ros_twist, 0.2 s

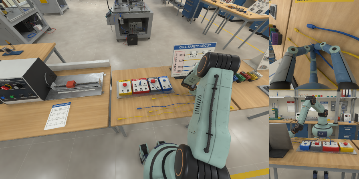R 394 -450 20, -16 -73 -67, 14 65 -74, 7, tips 0 -9 143, 12 3 144, -11 3 144. Base. Camera 45 199 715, 58 -8 -81, -14 -99 0

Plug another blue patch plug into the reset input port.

twist: {linear: {x: 0.000, y: 0.000, z: 0.051}, angular: {x: 0.00, y: 0.00, z: 0.00}}
gripper: {position: 0.000}
thumb: {thumb_x: 0.000, thumb_y: 0.005, thumb_z: 0.003}
index: {index_x: 0.000, index_y: 0.000, index_z: 0.000}
middle: {middle_x: 0.007, middle_y: -0.002, middle_z: -0.005}
cmd_vel: {linear: {x: 0.000, y: 0.000}, angular: {z: 0.00}}
